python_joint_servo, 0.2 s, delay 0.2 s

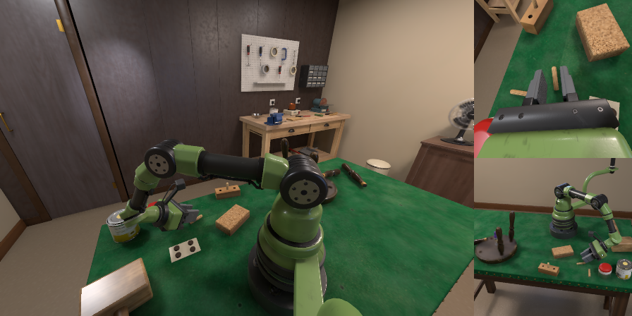R joints -7 79 72 -75 92 -52, 309 -88 44, -37 -77 -52, -90 43 0, 26. Camera 28 292 441, 28 -87 -41, -95 -30 0
arm.servo_j([-0.130, 1.382, 1.250, -1.303, 1.599, -0.910])
arm.gripper.move(0.026)

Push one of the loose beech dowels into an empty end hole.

arm.servo_j([-0.128, 1.419, 1.219, -1.298, 1.582, -0.902])
